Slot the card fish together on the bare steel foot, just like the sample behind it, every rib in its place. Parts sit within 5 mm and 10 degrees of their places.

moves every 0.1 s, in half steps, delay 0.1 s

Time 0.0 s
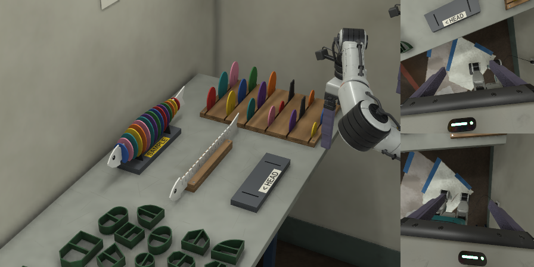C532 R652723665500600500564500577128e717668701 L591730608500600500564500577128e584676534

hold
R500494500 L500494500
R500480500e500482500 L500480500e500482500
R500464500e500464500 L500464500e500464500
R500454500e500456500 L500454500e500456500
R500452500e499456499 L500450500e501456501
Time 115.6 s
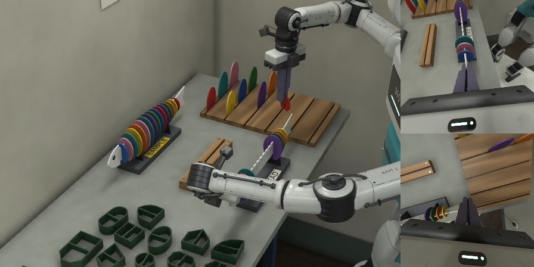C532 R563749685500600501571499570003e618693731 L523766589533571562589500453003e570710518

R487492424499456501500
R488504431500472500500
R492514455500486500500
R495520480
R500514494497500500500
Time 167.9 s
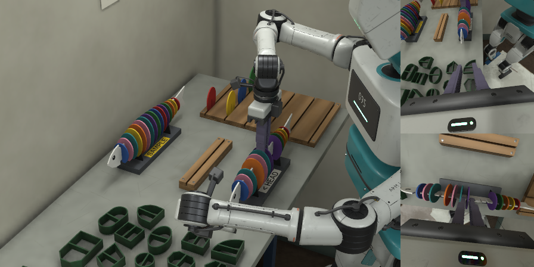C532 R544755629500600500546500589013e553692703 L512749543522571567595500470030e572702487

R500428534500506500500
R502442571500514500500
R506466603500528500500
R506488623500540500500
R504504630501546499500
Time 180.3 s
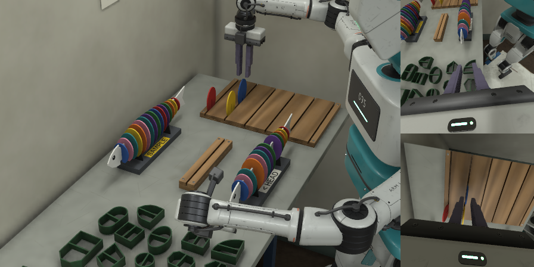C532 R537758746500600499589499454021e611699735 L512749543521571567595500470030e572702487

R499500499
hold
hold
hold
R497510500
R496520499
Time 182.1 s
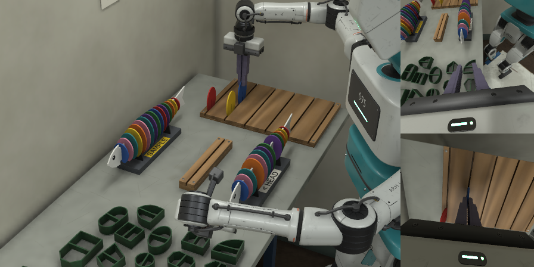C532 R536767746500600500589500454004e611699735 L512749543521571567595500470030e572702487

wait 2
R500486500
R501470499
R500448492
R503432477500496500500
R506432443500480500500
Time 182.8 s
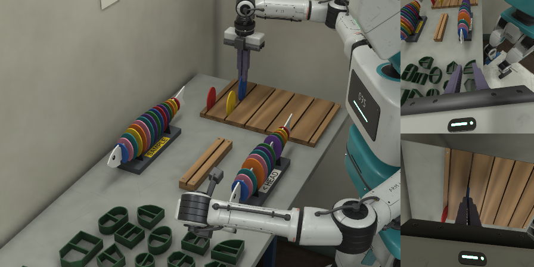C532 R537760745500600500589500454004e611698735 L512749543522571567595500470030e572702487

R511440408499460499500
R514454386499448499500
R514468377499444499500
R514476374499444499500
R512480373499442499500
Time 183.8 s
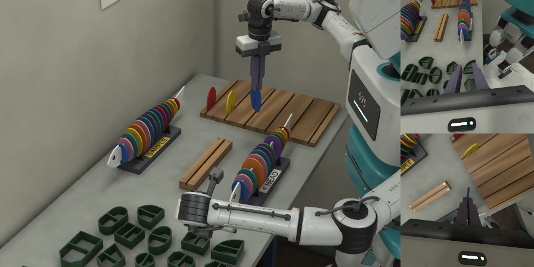C532 R544738682500600501588500548004e592695731 L512749543522571567595500469030e572702487

R512480373499442499500
R514484371497442497500
R515488376497446497500
R514500391497462500500
R511514414497478500500e440486444
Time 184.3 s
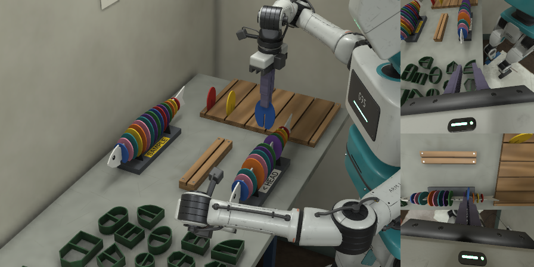C532 R548734648500600501552499585004e565688715 L512749543522571567595500469030e572703487

R506522446e465494464
R502522476e487502487
R501516493
hold
hold
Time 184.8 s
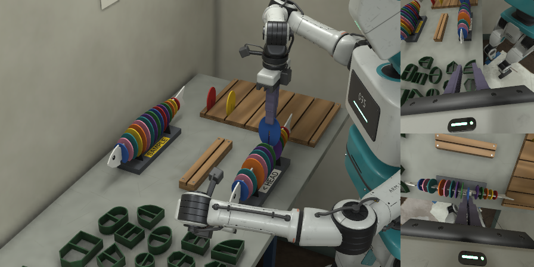C532 R549738638500600500547500588004e561688711 L512749543522571567595500469030e572703487

hold
R496500499
R494500497
R496508499
R500518500
R500526500
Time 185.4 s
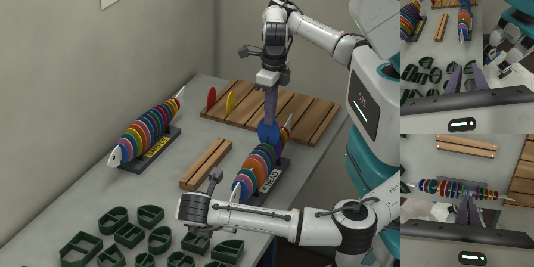C532 R548740638500600500547500588004e560689710 L512749543521571567595500470030e572703487

R500528500
R500530500
R500532500
R500532500
R501532501
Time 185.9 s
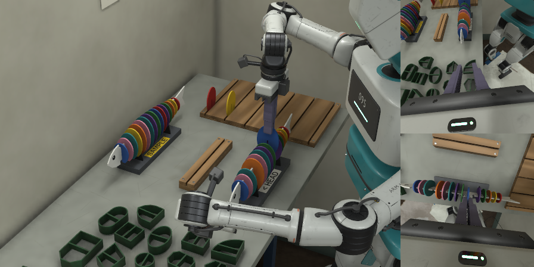C532 R549747638500600500547500588004e560692711 L512749543521571567595500470030e572703487

R501532501
R500532500
R500532500
R500532500
R499530499
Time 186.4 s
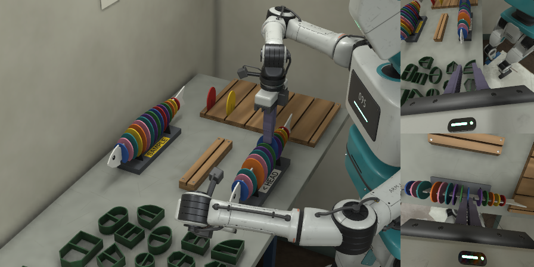C532 R549755638500600500547500588004e561696712 L512748543521571567595500470030e572703487

R500522500
R500512500
hold
hold
R500500500
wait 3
R500500500500500500510
R500500500500500500509
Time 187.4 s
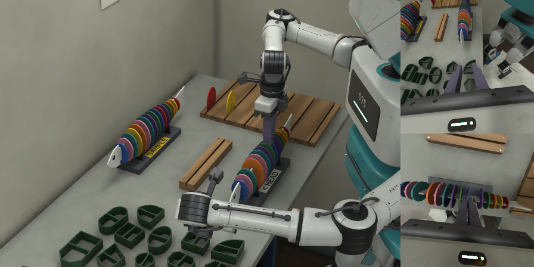C532 R549759638500600500547500588004e561697712 L512749543522571567595500470030e572703487

hold
hold
R500496500
R500486500
R500468500
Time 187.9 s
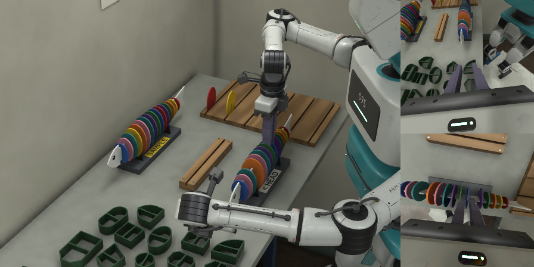C532 R549757638500600500547500588013e561697712 L512749543522571567595500470030e572703487

R499444501
R493432515500504500508
R481440549500514500500
R470460580501530499500
R461484603501546499500
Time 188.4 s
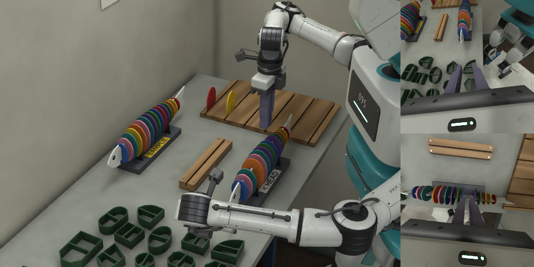C532 R545742648500600500557500582013e567692717 L512749543521571567595500470030e572703487

R455502614500556500500
R452512617500560500500
R452516617503562500500
R454518618503562500500
R454518618501560501500
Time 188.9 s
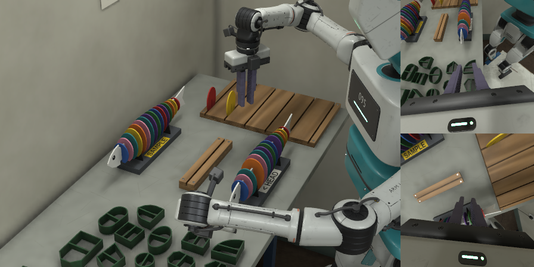C532 R533744677501600499590500544021e583696727 L512749543521571567595500470030e572703487

R454518618501560501500
R452518617503560500500
R451518616503560500500
R451518616503560500500e496496499 Le499500499
R451522616503560503500
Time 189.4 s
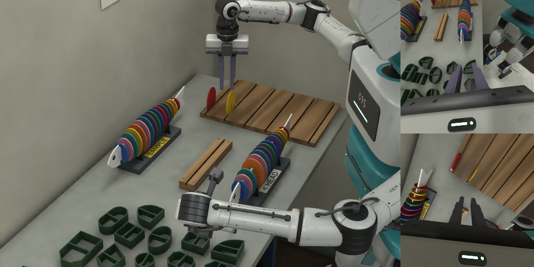C532 R519750713501600499598498481021e590697730 L512749543521571567595500470030e572703487

R455526606503552503500
R462536587504534501500
R471538562504518501500
R483534534
R491526511
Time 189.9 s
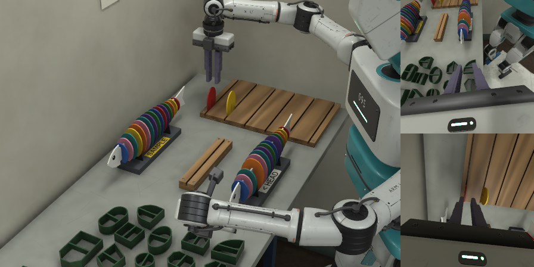C532 R510758734500600499588499453021e585698728 L512749543521571567595500470030e572703487

R497512503501500501500
hold
hold
R497508500
R496518499
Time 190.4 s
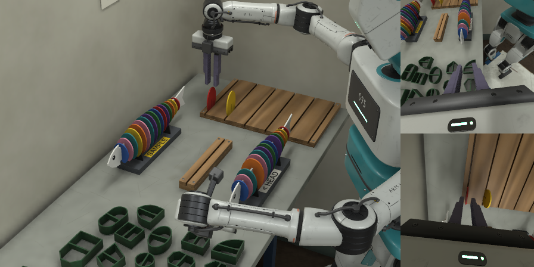C532 R510760734500600500588500453021e585699728 L512749543521571567595500470030e572703487

R496526499
R497530500
R500524500
R500514500
R500506500
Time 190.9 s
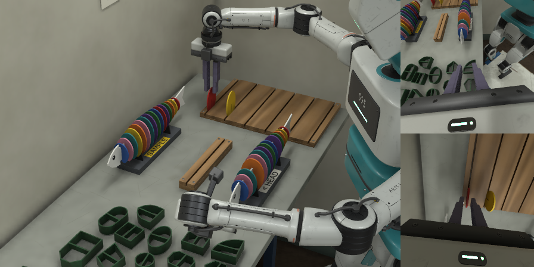C532 R509767734500600500588500453021e584700728 L512749543522571567595500470030e572703487

hold
hold
R500500500500500500480
hold
hold
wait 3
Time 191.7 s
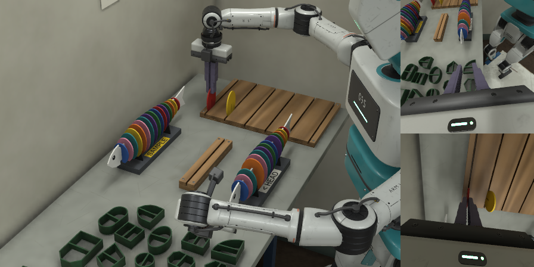C532 R509767734500600500588500453004e584700728 L512749543522571567595500470030e572703487

hold
hold
R500488500
R500470500
R503448497
R506430486500496500500
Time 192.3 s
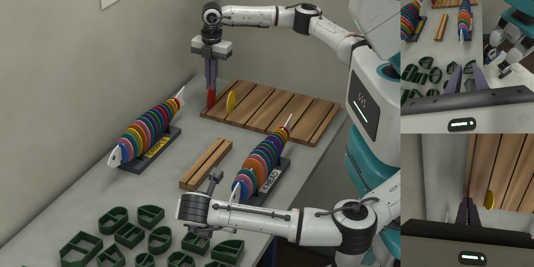C532 R510761734500600500589500453004e585699728 L512749543522571567595500470030e572703487

R520428455500480500500
R535434424499464499500
R543448404499450499500
R549462393499442499500
R552472387500440497500
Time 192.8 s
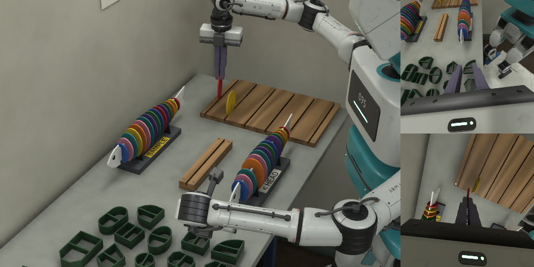C532 R519744713499600501599501489004e590697730 L512749543522571567595500469030e572703487

R552476387499440499500e504490499
R551476386497438497500
R552476384497438497500
R552476384497440497500
R552476387497440497500
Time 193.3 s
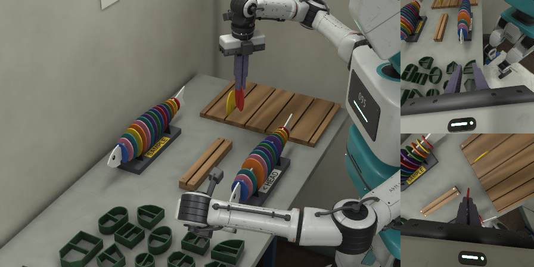C532 R533737682499600501589501545004e587695729 L512749543522571567595500469030e572703487

R551478386499438499500
R552478384499438499500e439478467
R551482386497442497500e434474458
R549492390497448497500e431474450
R540510410499466499500e442484456
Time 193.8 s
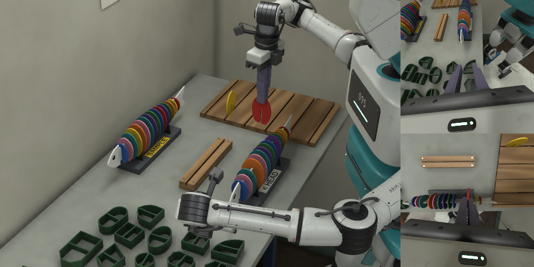C532 R547732651499600501552500585004e570689719 L512749543522571567595500469030e572703487

R530526434499486499500e458496466
R517532463497496497500e479508484
R506528486e494510497
R500516497e501508504
Re501502501
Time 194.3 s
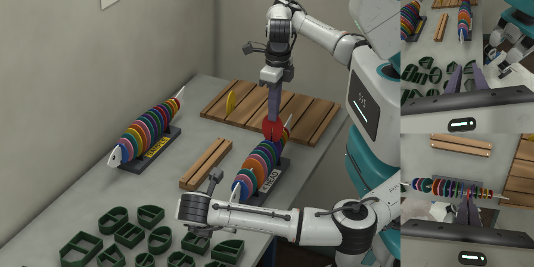C532 R552739642500600500547500588004e564689714 L512749543522571567595500469030e572703487

hold
R500500500
R500502500
R499510499
R497518500
R497524500
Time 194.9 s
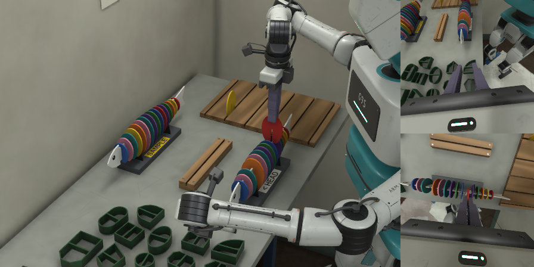C532 R551740642500600500547500588004e564690714 L512749543521571567595500470030e572703487

R499526499
R500528500
R500530500
R500530500
R500530500
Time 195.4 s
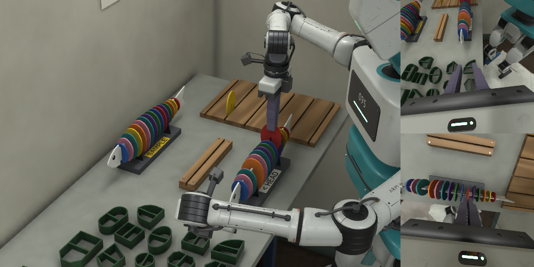C532 R551747642500600500547500588004e564693715 L512749543521571567595500470030e572703487

R500530500
R500530500
R500530500
R500530500
R501524499
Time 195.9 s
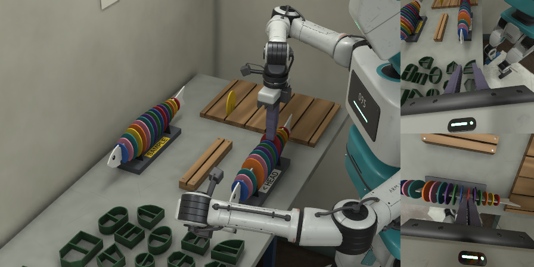C532 R551755642500600500547500588004e565697716 L512749543521571567595500470030e572703487

R501518499
R500510500
hold
hold
R500500500500500500500
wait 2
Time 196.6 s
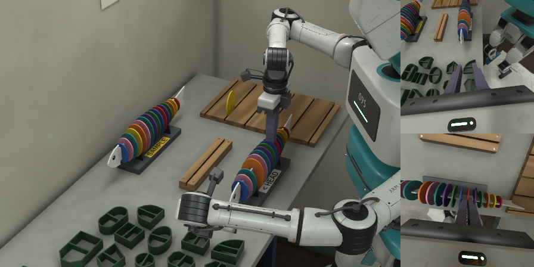C532 R551759642500600500547500588004e565698716 L512749543522571567595500470030e572703487

hold
R500500500500500500510
R500500500500500500509
hold
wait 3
R500496500
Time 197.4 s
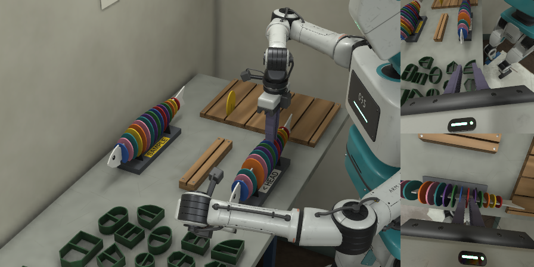C532 R551759642500600500547500588013e565698716 L512749543522571567595500470030e572703487

R500484500
R500466500
R497442503
R494430520500506500508
R484442555500524500500
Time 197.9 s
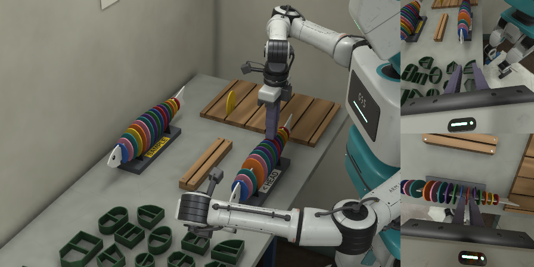C532 R551749643500600500547500588013e566694716 L512749543522571567595500470030e572703487

R475464586500542500500
R469488603500556500500
R468506610501564499500
R468514613501566499500
R468516613500566500500
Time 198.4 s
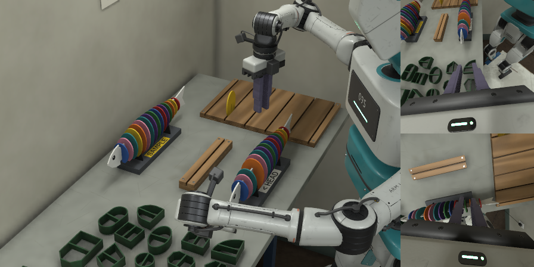C532 R543743669500600499583500556021e587696729 L512749543521571567595500470030e572703487

R466518611501566501500
R466518611503566500500
R466518611503568500500
R466518611503568500500
R466520611501566501500
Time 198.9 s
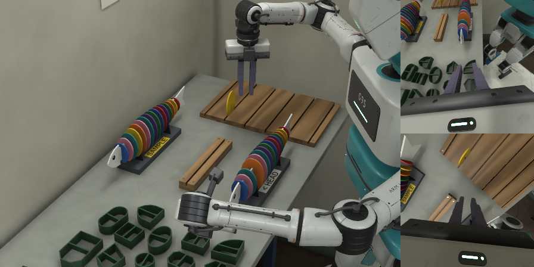C532 R534748700501600499600499494021e600698733 L512749543521571567595500470030e572703487

R468528604501560501500
R471536590503544500500
R477540568503526500500
R487536538503512503500
R493526515
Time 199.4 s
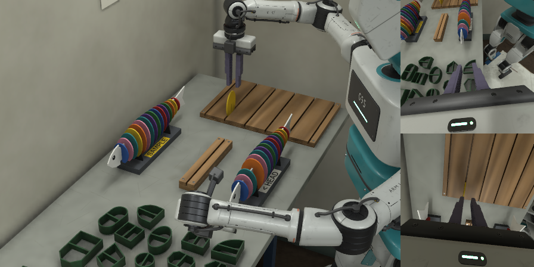C532 R527757724501600499589499454021e601699733 L512749543521571567595500470030e572703487

hold
R497502500
R499500499
hold
R499504499
R499512499
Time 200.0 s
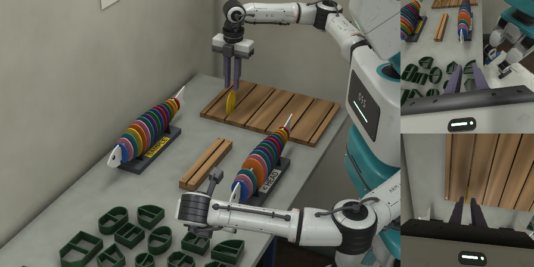C532 R526759725500600500588500453021e601699733 L512749543521571567595500470030e572703487

R499520499
R499528499
R500532500
R500524500
R500512500
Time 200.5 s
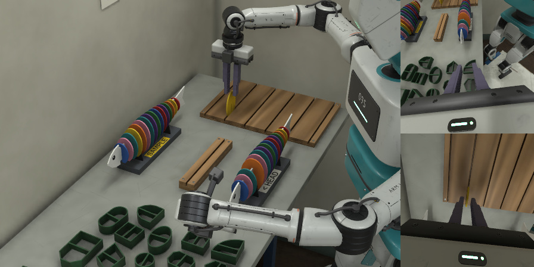C532 R526766725500600500588500453021e601699733 L512749543522571567595500470030e572703487

hold
R500502500
R500500500500500500480
R500500500
hold
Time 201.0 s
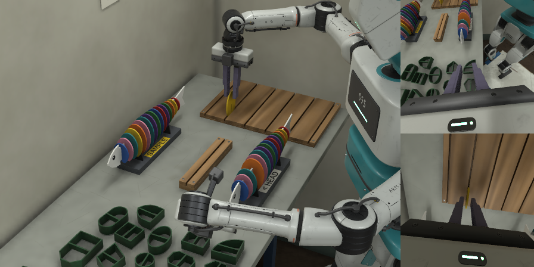C532 R526767725500600500588500453021e601699733 L512749543522571567595500470030e572703487

hold
hold
hold
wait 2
R500488500
R500472500
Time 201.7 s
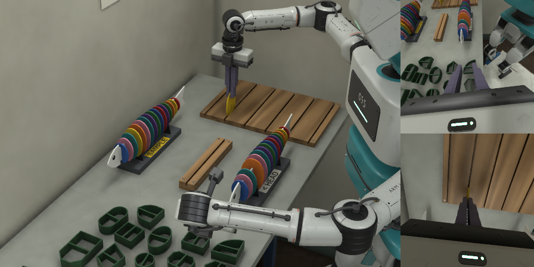C532 R526766725500600500588500453004e601699733 L512749543522571567595500470030e572703487

R500448497
R502432487500498500500
R502426453499484499500
R505432419500470497500
R507446395501460499500
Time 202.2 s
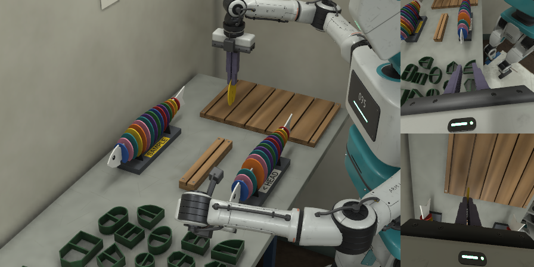C532 R527748715500600500593500464004e598698733 L512749543522571567595500469030e572703487

R508460386500452500500
R508468383499448499500
R508472380499448499500
R507472378499448499500e437490473
R508474380499448499500e432486468
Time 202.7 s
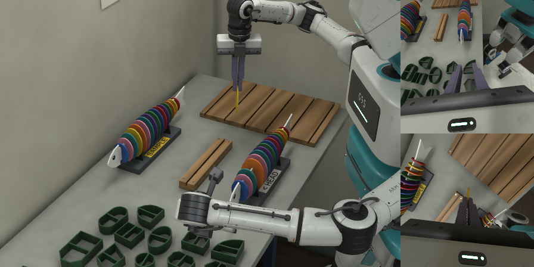C532 R529739682500600501599500512004e583697727 L512749543522571567595500469030e572703487

R508474380497450500500e424488457
R508474377497450500500e428470453
R508472380499448499500e431450444
R508472380499448499500e436444437
R508472380497448500500e440442427
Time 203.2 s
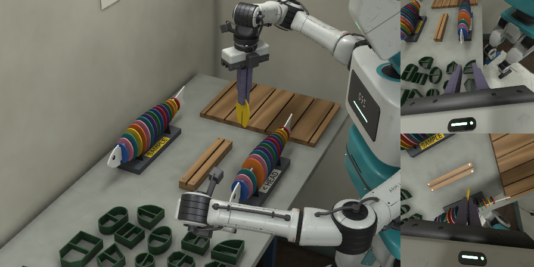C532 R532731649500600501581499559004e563687712 L512749543522571567595500469030e572703487

R508472380497450500500e446444422
R508476380497450500500e446456410
R507484381499452501500e449470405
R507498395499468501500
R505516417497484500500
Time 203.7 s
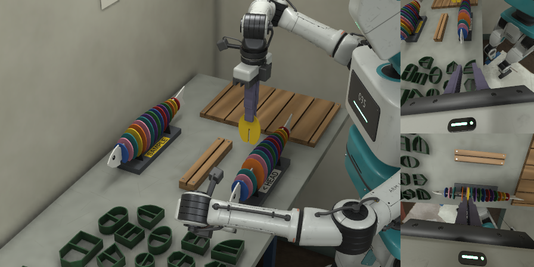C532 R534726619500600501550500587004e550677692 L512749543522571567595500469030e572703487

R503542452
R500558483
R500550497
R500534500
R500516500
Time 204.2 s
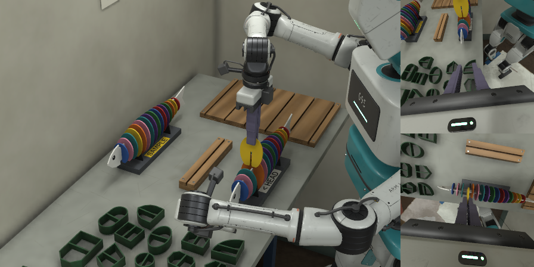C532 R534737610500600499546501589004e545681683 L512749543522571567595500469030e572703487

hold
hold
R499508501
R497518503
R497526503
R500528500
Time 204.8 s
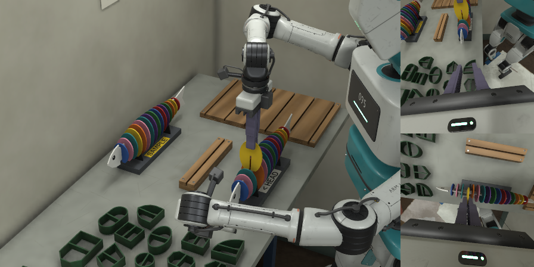C532 R534741610500600499547501589004e545684684 L512749543522571567595500470030e572703487

R500530500
R500530500
R500532500
R500532500
R500530500
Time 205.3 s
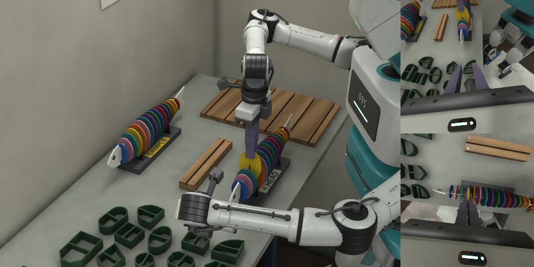C532 R534749610500600499547501589004e544688685 L512749543521571567595500470030e572703487

R500530500
R500532500
R500530500
R500524500e500502500
R500518500e500502500
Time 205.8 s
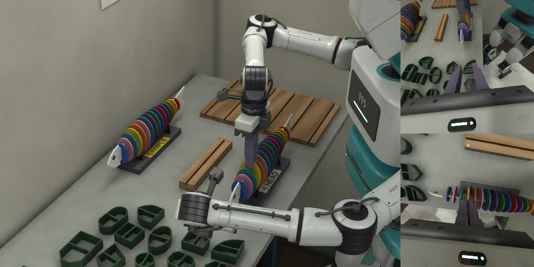C532 R534757610500600499546501589004e544691685 L512749543521571567595500470030e572703487

R500510500
hold
hold
R500500500
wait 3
R500500500500500500510
R500500500500500500509
hold
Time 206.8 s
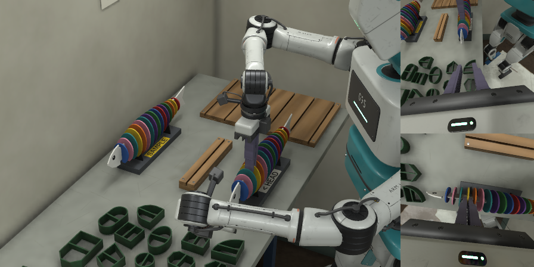C532 R534759610500600499546501589004e544691685 L512749543522571567595500470030e572703487

hold
hold
hold
hold
R500492500
R499478501500500500540
